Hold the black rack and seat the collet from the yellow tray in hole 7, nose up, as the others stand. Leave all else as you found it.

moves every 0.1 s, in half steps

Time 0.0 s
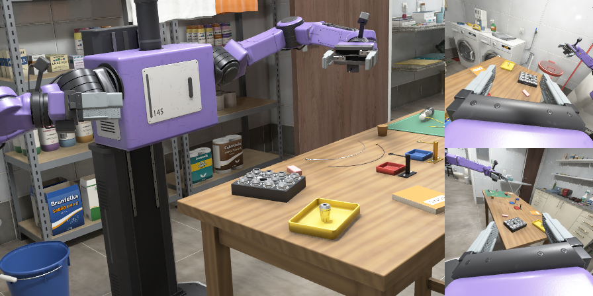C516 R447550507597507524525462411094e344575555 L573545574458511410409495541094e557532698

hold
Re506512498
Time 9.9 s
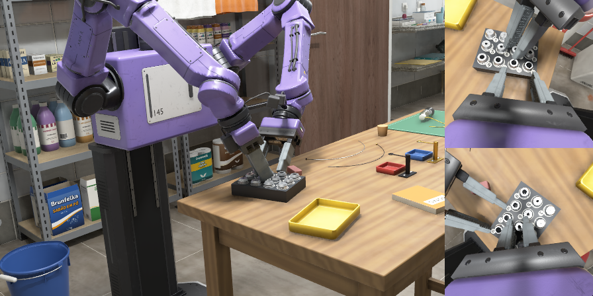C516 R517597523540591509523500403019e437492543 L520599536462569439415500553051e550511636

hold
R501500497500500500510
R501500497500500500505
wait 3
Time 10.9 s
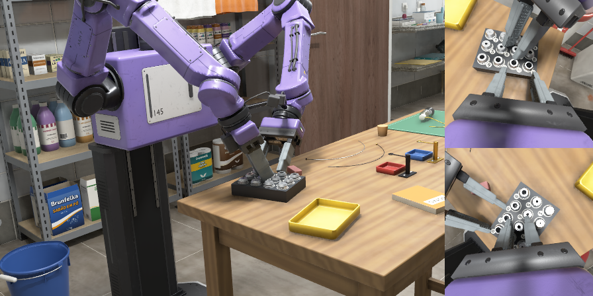C516 R518596523540591509522500403024e436492543 L520599536462569439415500553051e550511636

R488438497 L500484500
R471422493 L503460507
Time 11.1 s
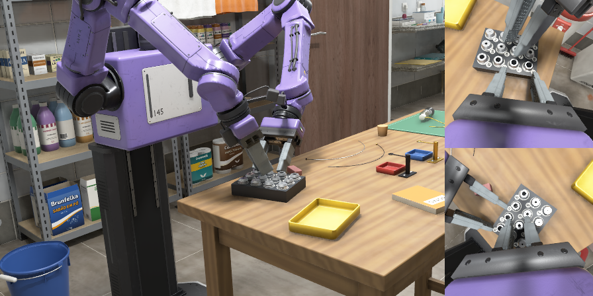C516 R517592523540591509523500403024e434490545 L520599536462569439415500553051e549510636

R452412490 L514430522
R441416488500500500540 L528414547
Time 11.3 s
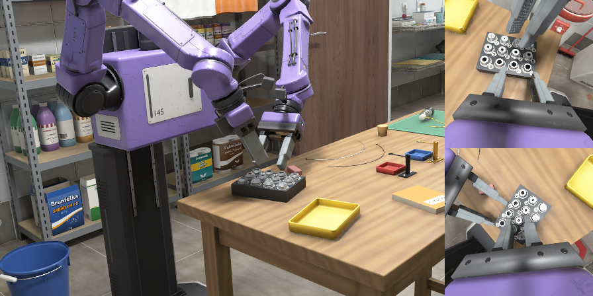C516 R514585522540591509522500403024e429487547 L520594537462570439415500553051e548507639

R439426489500498500540 L542412569
R453448492500498500540 L549422579500502500540e494462604
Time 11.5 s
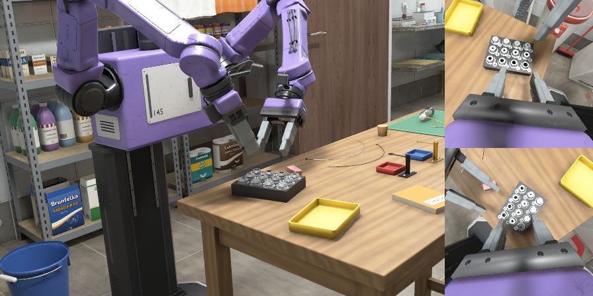C516 R509578521540591509522499403064e423485550 L523586542462570439415500553051e546502645

R474472494501500502529 L550434577500502500540
L537452558500502500531
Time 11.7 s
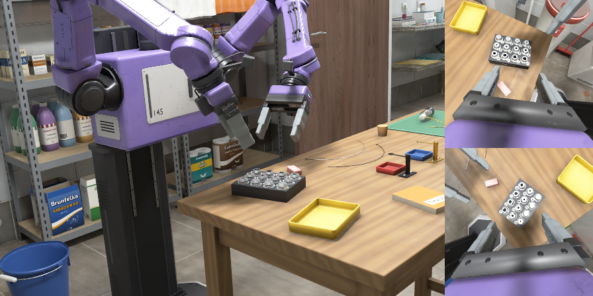C516 R505575520540591509523499403093e419484551 L527580548462569439415501553091e546500654

L523474534
R500500500 L508490514503500501500
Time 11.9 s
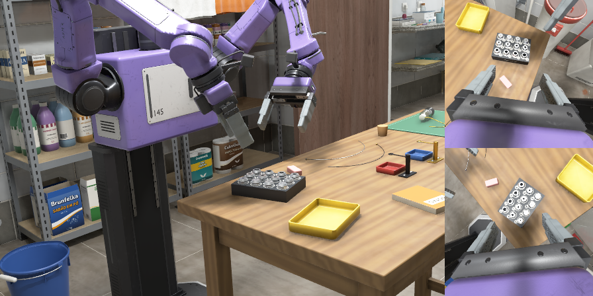C516 R505574520540591509522500403093e419484551 L530577552462569439415501553094e546498659

hold
hold
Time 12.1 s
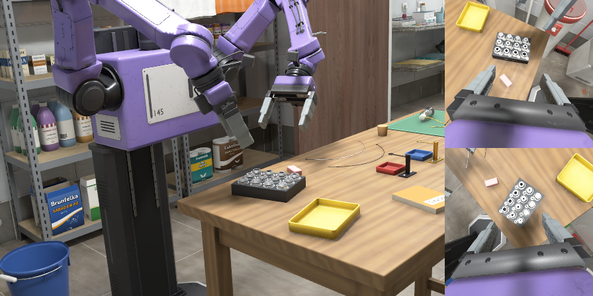C516 R505575520539591509522500403093e419484551 L530577553462570439415500553094e545498660

hold
hold
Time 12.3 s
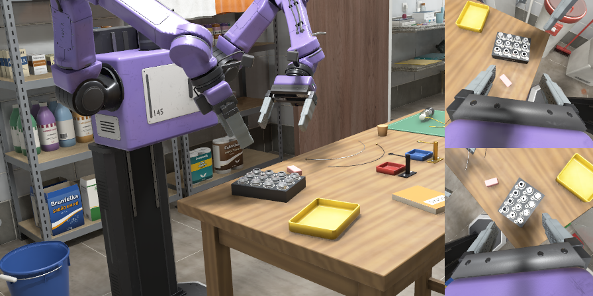C516 R505574520539591509522500403093e419484551 L530577553462570439415500553094e545498659

R500500500
hold
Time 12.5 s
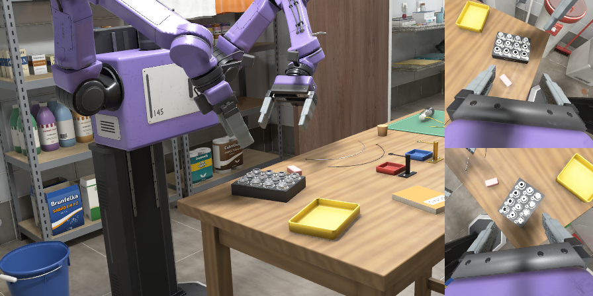C516 R505574520539591509522500403093e419484551 L530577553462570439415500553094e545498659

hold
hold
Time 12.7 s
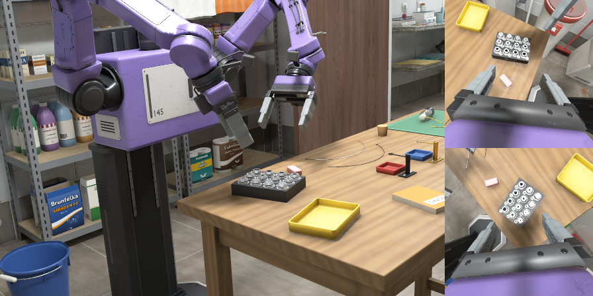C516 R505574520539591509522500403093e419484551 L530577553462570439415500553094e545498659

hold
hold
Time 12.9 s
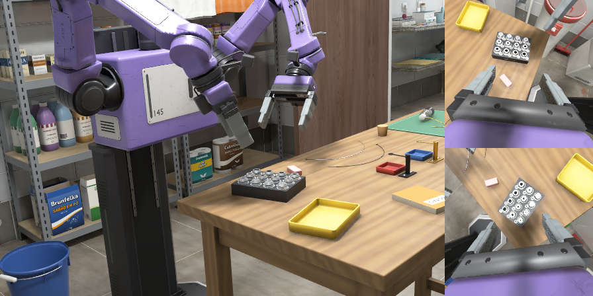C516 R505574520539591509522500403093e419484551 L530577553462570439415500553094e545498659

hold
hold
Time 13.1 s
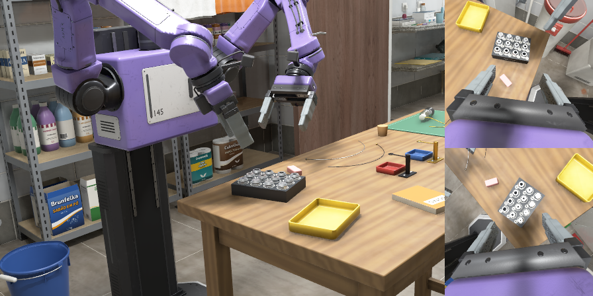C516 R505574520539591509522500403093e419484551 L530577553462570439415500553094e545498659

done
